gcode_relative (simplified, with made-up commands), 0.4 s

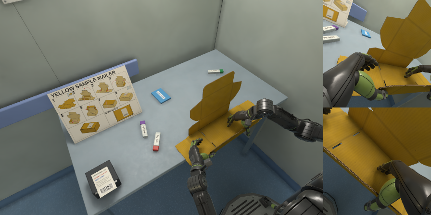R 450 -50 810, -21 -3 -98, 95 22 -21, 96, tips 16 -8 123, 21 104 125, 4 107 125, -13 107 121, -28 104 102. L 444 175 838, 16 -90 -40, -99 -16 -5, 73, tips 15 -3 124, 21 -91 125, 4 -91 125, -12 -91 122, -28 -93 108. Base. Camera 122 569 1687, 59 -30 -75, -50 -87 -5

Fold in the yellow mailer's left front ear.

T1 G91 G1 X0.1 Y0.3 Z0.0
T2 G91 G1 X42.3 Y-41.7 Z-2.3 A-0.5 B2.9 C-6.5 S73.3
